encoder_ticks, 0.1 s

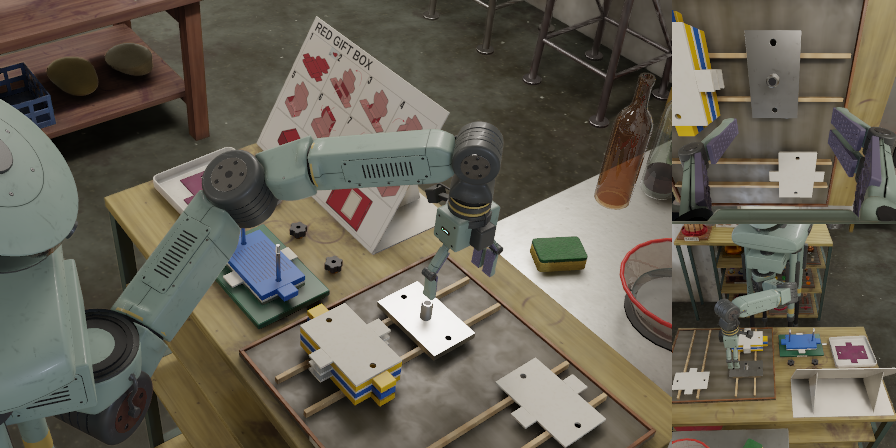R joints -44 117 83 69 67 106 -138, 792 55 145, 0 0 -100, 95 32 0, 101. Torso joints 557. Base. Camera 275 -860 1126, 24 72 -65, 95 -30 3
1545,3377,2991,2835,2806,3249,475,101,557,0,0,2048

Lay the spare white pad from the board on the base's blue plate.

1667,3375,3030,2735,2823,3249,463,101,557,0,0,2048
